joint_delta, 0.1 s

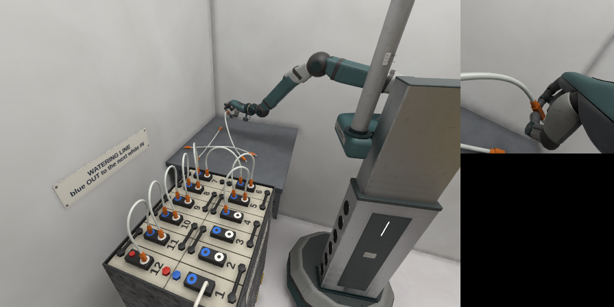R joints -66 72 70 -44 3, 375 745 977, 26 66 -70, 32 62 71, 2, tips 18 34 105, 18 57 108, 7 45 62. Torso joints 744. Base. Camera -823 465 1479, 82 18 -54, 21 -98 -1

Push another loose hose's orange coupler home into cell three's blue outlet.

R501494519447587498t502515492i504484488m500501499
